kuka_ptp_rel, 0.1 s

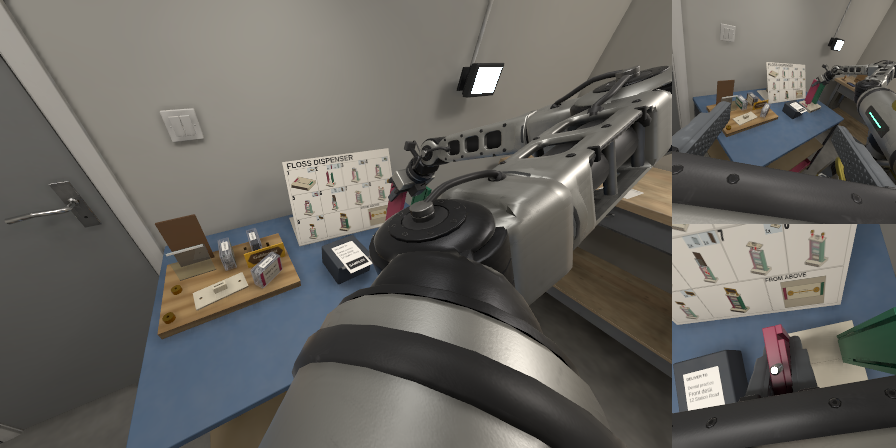R joints 64 131 -95 95 -72 32 -3, 158 -717 204, 41 -34 -85, -63 -77 0, 14. L joints 41 54 6 102 -44 89 -32, 375 247 496, 7 -98 -16, -99 -8 7, 110. Torso joints 470. Base. Head -66 37. Camera 76 -80 557, 33 -73 -60, -91 -41 0

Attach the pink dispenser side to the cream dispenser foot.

R: PTP_REL {A1 0.03, A2 -0.03, A3 -0.32, A4 0.09, A5 -0.08, A6 -0.33, A7 0.04}
R: GRIP(0.0)
